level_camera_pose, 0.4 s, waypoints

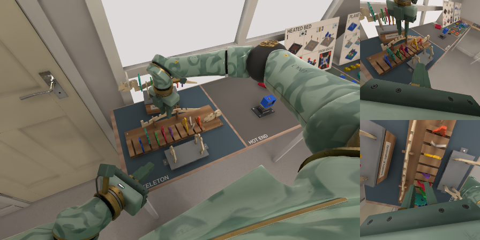R -57 508 432, 0 100 0, 77 0 -64, 24. L -89 452 180, 47 46 75, 85 0 -53, 0. Base. Head -28 52. Camera 642, 0 79 62, 100 0 0
R486627358500600500577500436024 L478613295547546575585500447000 B500500500 E500500

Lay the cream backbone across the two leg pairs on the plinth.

R483630370500600501548500412024
